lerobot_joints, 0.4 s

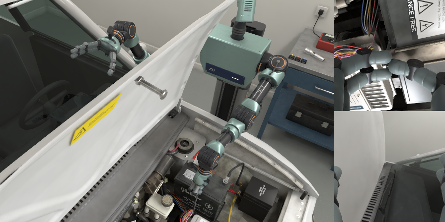R joints 79 10 72 21 -66 67, 796 -277 1475, 98 16 -7, 17 -95 26, 126, tips 0 -75 146, 12 74 147, -12 74 147. L joints 60 -6 39 -3 -94 -12, 697 174 908, 8 0 -100, -95 30 -7, 0, tips 0 8 128, 12 -6 129, -12 -4 128. Torso joints 709. Camera 1394 377 2059, -63 -36 -69, -53 84 5
{"right_j1.pos": 79.3, "right_j2.pos": 10.0, "right_j3.pos": 72.2, "right_j4.pos": 21.1, "right_j5.pos": -66.5, "right_j6.pos": 66.6, "right_grip.pos": 100, "right_thumb_x.pos": 0.0, "right_thumb_y.pos": -74.9, "right_thumb_z.pos": 145.6, "right_index_x.pos": 11.5, "right_index_y.pos": 73.6, "right_index_z.pos": 146.7, "right_middle_x.pos": -11.5, "right_middle_y.pos": 73.6, "right_middle_z.pos": 146.7, "left_j1.pos": 59.9, "left_j2.pos": -6.2, "left_j3.pos": 39.0, "left_j4.pos": -3.3, "left_j5.pos": -94.5, "left_j6.pos": -12.5, "left_grip.pos": 0, "left_thumb_x.pos": 0.0, "left_thumb_y.pos": 7.8, "left_thumb_z.pos": 128.0, "left_index_x.pos": 11.5, "left_index_y.pos": -5.7, "left_index_z.pos": 129.0, "left_middle_x.pos": -11.5, "left_middle_y.pos": -4.1, "left_middle_z.pos": 128.4, "t1.pos": 709.1}

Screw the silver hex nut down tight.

{"right_j1.pos": 79.3, "right_j2.pos": 10.1, "right_j3.pos": 72.1, "right_j4.pos": 21.2, "right_j5.pos": -66.4, "right_j6.pos": 66.6, "right_grip.pos": 100, "right_thumb_x.pos": 0.0, "right_thumb_y.pos": -74.9, "right_thumb_z.pos": 145.6, "right_index_x.pos": 11.5, "right_index_y.pos": 73.6, "right_index_z.pos": 146.8, "right_middle_x.pos": -11.5, "right_middle_y.pos": 73.6, "right_middle_z.pos": 146.8, "left_j1.pos": 61.0, "left_j2.pos": -6.0, "left_j3.pos": 36.6, "left_j4.pos": -2.8, "left_j5.pos": -93.4, "left_j6.pos": -64.3, "left_grip.pos": 0, "left_thumb_x.pos": 0.0, "left_thumb_y.pos": 6.4, "left_thumb_z.pos": 128.1, "left_index_x.pos": 11.5, "left_index_y.pos": -5.1, "left_index_z.pos": 129.0, "left_middle_x.pos": -11.5, "left_middle_y.pos": -4.6, "left_middle_z.pos": 129.4, "t1.pos": 709.0}
